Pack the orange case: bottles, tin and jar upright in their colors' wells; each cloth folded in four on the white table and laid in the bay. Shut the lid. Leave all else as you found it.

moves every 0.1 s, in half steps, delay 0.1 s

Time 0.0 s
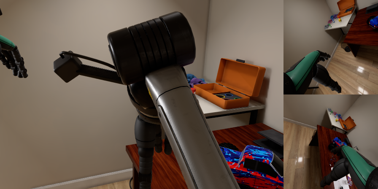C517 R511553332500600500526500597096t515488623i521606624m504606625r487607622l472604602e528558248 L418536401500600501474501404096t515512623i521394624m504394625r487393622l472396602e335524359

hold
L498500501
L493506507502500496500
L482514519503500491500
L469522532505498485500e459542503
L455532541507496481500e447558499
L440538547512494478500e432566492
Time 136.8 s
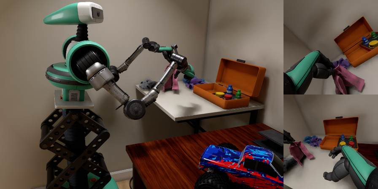C517 R560576586476570568594499534057t515511625i524583625m506583626r490540566l478539560e496598507 L553566650544588516417547469000t516461625i522447627m504451625r487453622l473451609e451591655

hold
L500500500
hold
hold
hold
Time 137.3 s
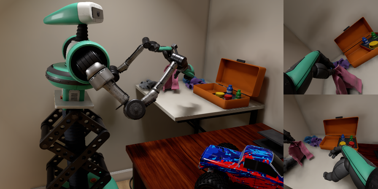C517 R560576586476570568594499534057t515511625i524583625m506583626r490540566l478539560e496598507 L553565650544588516417547469000t516461625i522447627m504451625r487453622l473451609e451591654

hold
hold
L503496491500502500500
R501500497500498500500 L508494480500504500500
R504500495499496498500 L514492470500506500500
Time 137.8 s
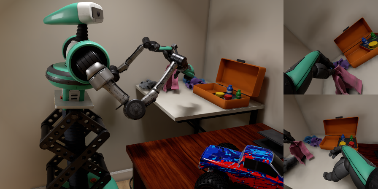C517 R560576586476570567594499535057t515511625i524583625m506583626r490540566l478539560e496598507 L554565648545588516417547470000t516461625i522447627m504451625r487453622l473451609e452590654

R506500494499496498500 L520492461499506503500
R506502494497496499500 L525490450499508503500e523476492
R506502491497494499500 L527488446499510503500e523466506
R506500491496492498500 L526490449499512503500e519462511
R506502491496494498500 L525492455499512503500e519466507
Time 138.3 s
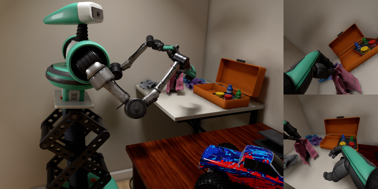C517 R561576584473572564592498540057t515511625i524583625m506583626r490540566l478539560e497596506 L561563635543589512413545477000t516461625i522447627m504451625r487453622l473451609e458583653

R509500492498494497500 L521492462498512501500e516474502
R508502490499494498500 L518496469499512503500e513480501
R506500491497494499500 L516496480499512503500e508482502
R506502491496494498500 L511500488498512504500e506488501
R507502493496492498500 L506504498499514506500
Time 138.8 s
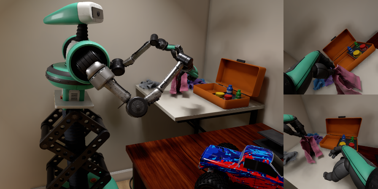C517 R563577582471574561589497545057t515511625i524583625m506583626r490540566l478539560e499594505 L565562628541591507410542487000t516461625i522447627m504451625r487453622l473451609e461578653

R507502493497492499500 L506512506498516508500
R509502492497494499500 L505522511498516508500
R508502490498494497500 L506532513499516510500
R506502491498494497500 L504538514499516510500
R506500491497494499500 L503540515499516510500
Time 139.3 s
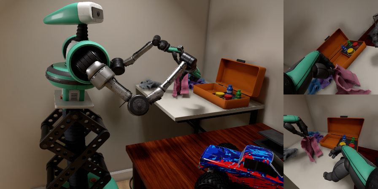C517 R565578579469576557586497551057t515511625i524583625m506583626r490540566l478539560e500592505 L567569630534594501406534500000t516461625i522447627m504451625r487453622l473451609e460577655

R506502491497494499500 L501540516499516510500
R506502491496492498500 L498536516501516509500
R506502491496492498500 L498534518501516509500
R508500490497494499500 L498532518501516509500
R509500492499494498500 L497532521503516508500
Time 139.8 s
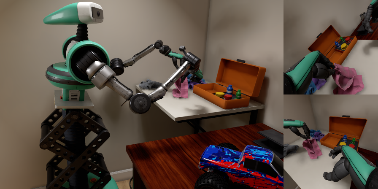C517 R567579577467578553583498556057t515511625i524583625m506583626r490540566l478539560e502590505 L567578634526597497404526513000t516461625i522447627m504452625r487453622l473451609e459578656

R507502493498494497500 L495534525503514508500
R506502491496494498500 L493534529501514509500
R506502491496494498500 L491534530501516509500
R506502491497492499500 L492534532504516509500
R506502491497492499500 L491536534504514509500
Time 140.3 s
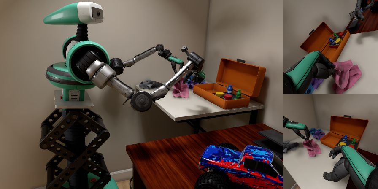C517 R569579575465580548579498561057t515511625i524583625m506583626r490540566l478539560e504587505 L564589642516599497406517528000t516461625i522447627m504452625r487453622l473451609e457578659

R507502493496494498500 L490534535503514508500
R507500493498494497500 L488534537501514509500
R505500492499494498500 L489528534501512509500
R505500492497496499500 L490522525502510506500
L492516517502508503500
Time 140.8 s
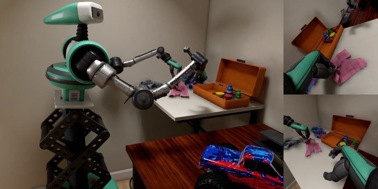C517 R571580573463581545576498565057t515511625i524583625m506583626r490540566l478539560e505585505 L562597651509600497408509538000t516461625i522447627m504452625r487453622l473451609e457577660

R502500499 L495510510
R502500499500498500500
L499500503
hold
hold
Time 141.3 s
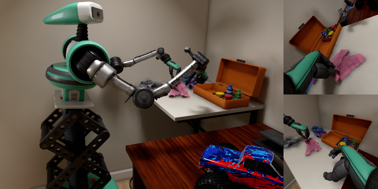C517 R572580572463582544575499566057t515511625i524583625m506583626r490540566l478539560e506584505 L561599653508600498409508541000t516461625i522447627m504452625r487453622l473451609e457576661

hold
Rt500499500i500502500
Rt500494501i499508501m500504500r500500503l501500502
Rt500486501i498514501m499512501r499503528l502496514
Rt500481499i497519499m498519500r498531552l499512540
Rt500484497i498512498m498519499r496555550l493544546
Ri499508498r499556528l491566526
Rr499539504l492554503
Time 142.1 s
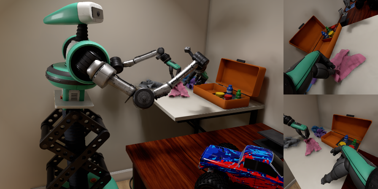C517 R572580572463582544575499566095t515492624i521603625m504601626r488566618l478549600e506584505 L561599653508600498409508541000t516461625i522447627m504452625r487453622l473451609e457576661

Rr501519498l499525494
Rl501508496
hold
Rl500502499
hold
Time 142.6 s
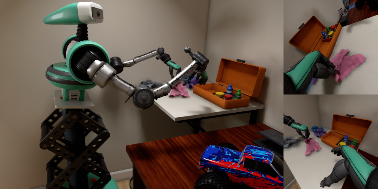C517 R572580572463582544575499566096t515488623i521606624m504606625r488606622l472602604e506584505 L561599653508600498409508541000t516461625i522447627m504452625r487453622l473451609e457576661

hold
hold
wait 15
R497498499 L499498498
R497496499e502506499 L499496498e502502506
R500496500e507512500 Le504510509
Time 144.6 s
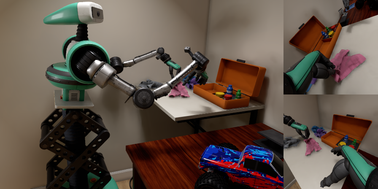C517 R571580572463582544575499566096t515488623i521606624m504606625r488606622l472604602e506584505 L561599653508600498409508541000t516461625i522447627m504452625r487453622l473451609e457577661

Re513520501 Le507520510
Re516524502 L501496502e509526511
Re518528502 Le512528511
Re518528502 L500496500e512530511
Re517526503 Le512528511
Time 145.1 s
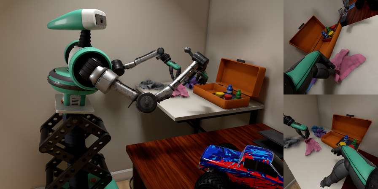C517 R571580572463582544575499566096t515488623i521606624m504606625r488606622l472604602e509589506 L561599653508600498409508541000t516461625i522447627m504452625r487453622l473451609e458582663

Re515522505 L499498498e512524507
R498500501e511518502 L498500501e509518506
Re506512501 Le505510504
hold
L499498498
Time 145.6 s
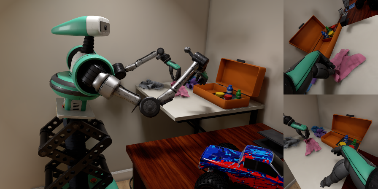C517 R571580572463582544575498566096t515488623i521606624m504606625r488606622l472604602e513595506 L561599653508600498409508541000t516461625i522447627m504452625r487453622l473451609e461588666

hold
R500502500
hold
hold
R499500506501498497500t500511502i500495501m500494500r500495500l501496502
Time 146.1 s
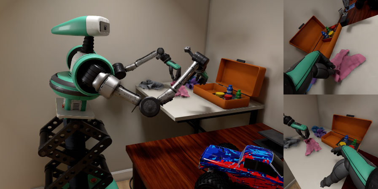C517 R571580572463582544575499566096t515488623i521606624m504606625r488606622l472604602e513594506 L561599653508600498409508541000t516461625i522447627m504452625r487453622l473451609e461588666

R499500513498496494500t500517502i500489501m500488500r500489500l501492504
R501500521495494492500t500516501i500488501m500488500r500489500l501492504
R503500527495492489500t500512500i500488500m500488500r500489500l500494503
R502502537494490487500t500511500i500489500m500488500r500489500l500494503
R502504547492486484500t500513500i500489500m500488500r500489500l500491503
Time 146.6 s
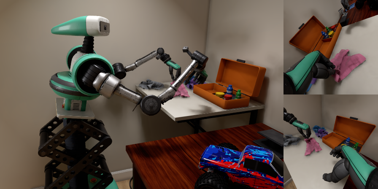C517 R572580578467586538570495571065t515509624i521588626m504589625r488590622l472594607e515593510 L561599653508600498409508541000t516461625i522447627m504452625r487453622l473451609e461588666

R501506549491486482500t500514500i500489500m500488500r500489500l500489502
R503510548492486481500t500511500i500488500m500488500r500489500l500489501
R503512548492486481500t500508500i500488500m500488500r500488500l500489500
R502512547492484481500t501500500i500498500m500499500r500492500l500491500
R500514548492484481500t501507498i500496499m500498499r500493500l500491500
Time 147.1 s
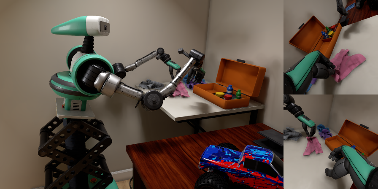C517 R573583591478594527558490581033t515524625i521572626m504572625r488573622l472577610e516590517 L561599653508600498409508541000t516461625i522447627m504452625r487453622l473451609e461588666

R500516548491486482500t500502500i500496500m500496500l500499500
R503518548491486482500t500504499i500495499m500497500l500497500
R502520547492486481500t500498501i500499501m500500501
R502520547492486481500t500499500i500499500m499500500
R500520548492484481500t500506499i500496500m500498500
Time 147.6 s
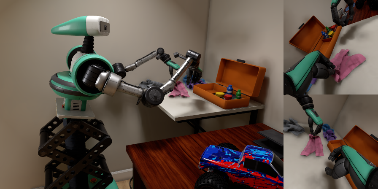C517 R574588603490598518546488588029t515526624i521569625m504571625r488569622l472572610e517588523 L561599653508600498409508541000t516461625i522447627m504452625r487453622l473451609e461588666

R500524548491484479500t500499500i500499500
R500524548492486481500
R502524547491486482500m500499500
R502524547491486482500
R502526547492486481500
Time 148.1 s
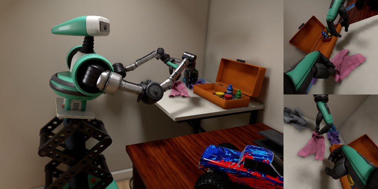C517 R575595617507599509530490595028t515525624i521568626m504568625r488569622l472571610e516586533 L561599653508600498409508541000t516461625i522447627m504452625r487453622l473451609e461588666

R502528547493486486500
R505532547493490497500
R505534544495496508500
R504532538497498509500
R503528529497500507500
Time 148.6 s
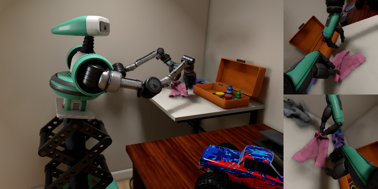C517 R576603628508600504522494597028t515525624i521568626m504568625r488569622l472571610e515582542 L561599653508600498409508541000t516461625i522447627m504452625r487453622l473451609e461588666

R501518521499500506500
R502510513
hold
R498502501500500500500
R499500498
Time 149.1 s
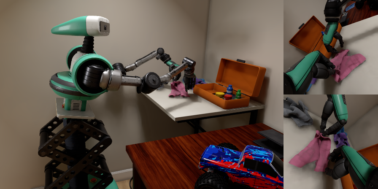C517 R576607632504600503522496597028t515525624i521568626m504568625r488569622l472571610e513577549 L561599653508600498409508541000t516461625i522447627m504452625r487453622l473451609e461588666

hold
hold
R501504502
R501510502498500501500
R502516503499500503500
R502524503499500503500
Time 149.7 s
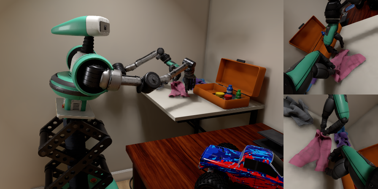C517 R577609632503600503522497597028t515525624i521568626m504568625r488569622l472571610e513577550 L561599653508600498409508541000t516461625i522447627m504452625r487453622l473451609e461588666

R502528503499500503500e502490506
R504528502499500503500e502484506
R506520501499500503500e498484508
R501510502e498490508
R500504500e499496503
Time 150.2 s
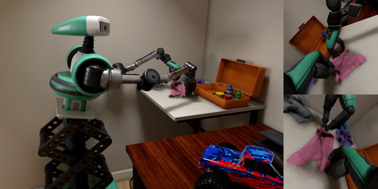C517 R577616633501600502522498598028t515525624i521568626m504568625r488569622l472571610e513574552 L561599653508600498409508541000t516461625i522447627m504452625r487453622l473451609e461588666

R500500500e500498500
hold
hold
hold
R500502500
R500506500
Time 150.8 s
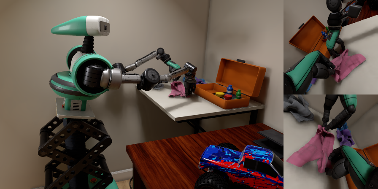C517 R577616633501600502522498598028t515525624i521568626m504568625r488569622l472571610e513573552 L561599653508600498409508541000t516461625i522447627m504452625r487453622l473451609e461588665

R500506500
R500508500
R498508501
R499508498
Ri500501500
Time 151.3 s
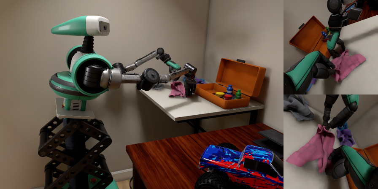C517 R577617633501600502522497598028t515525624i521568625m504568625r488569622l472571610e512574552 L561599653508600498409508541000t516461625i522447627m504452625r487453622l473451609e461588665

R500510500t500501500
Ri500501500
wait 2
Rt500502500i500498500m500497500r500496500l500497500
Rt500504500i500496500m500495500r500494500l500495500
Rr500494500l500495500
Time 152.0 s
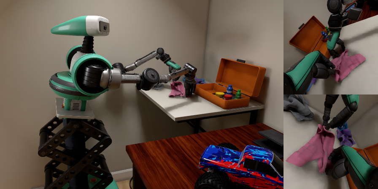C517 R577617633501600502522498598027t515525624i521567625m504567625r488567622l472570610e512573553 L561599653508600498409508541000t516461625i522447627m504452625r487453622l473451609e461588665

Rt500505500i500495500m500495500r500494500l500494500
R499508498i500495500m500495500r500494500l500494500
Rt501505500i500495500m500495500r500494500l500494500
Rt501505500i500495500m500495500r500494499l500494500
R502510499t501505500i500495500m500495500r500494499l501494500
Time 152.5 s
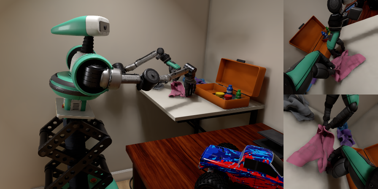C517 R577617633501600502522498598015t514529624i521561625m504559625r488558622l472561610e512574552 L561599653508600498409508541000t516461625i522447627m504452625r487453622l473451609e461588665

Rt501506500i500495500m500495500r500494500l501494500
R500510500t500506500i500494500m500495500l500494499
Rt500506500i500494500m500495500r500495500l500494499
Rt500507500i500494500m500495500r500495500l500495500
Rt500507500i500493499m500494500
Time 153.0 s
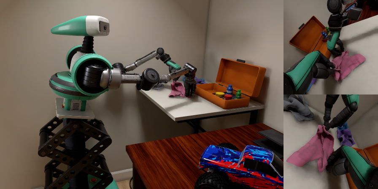C517 R577617633501600502522498598004t515534625i521554626m504552626r488551622l472552609e512574552 L561599653508600498409508541000t514459625i522447627m504454624r487453622l473451609e461588665

Rt501508499
R502510499t501510497i500494498m500497499
Rt502516495i499492497m500496498
Rt502521493i499489496m501495497
R500508500
hold
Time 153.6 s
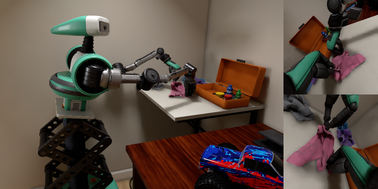C517 R577617633501600502522498598000t515537626i521550625m504546625r488547622l472549610e512574552 L561599653508600498409508541000t514459625i522447627m504454624r487453622l473451609e461588665

hold
R500510500
hold
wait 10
Le506506491
L502500499500502500500e512518475
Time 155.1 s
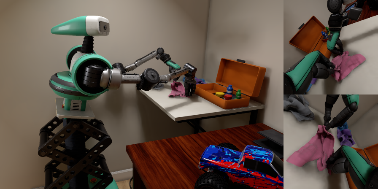C517 R577617633501600502522498598000t514539625i522550626m505545625r488547622l472549610e512574552 L561599653508600498409508541000t514459625i522447627m504454624r487453622l473451609e461588665

L502502499e516524463
Le518524457
L500502500e518520455
Le520518454
L502502499e516510463
